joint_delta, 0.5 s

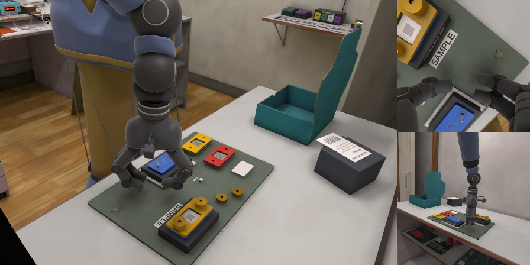R joints -19 124 -12 114 -47 17 -81, 548 -670 33, 0 -1 -100, -92 -39 1, 36, tips 0 -30 159, 15 28 160, -15 28 160. Torso joints 593. Base. Camera 844 -1120 498, -35 78 -52, 89 44 8

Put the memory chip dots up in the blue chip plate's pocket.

R567501438490491524468487t500505500i500492500m500492500
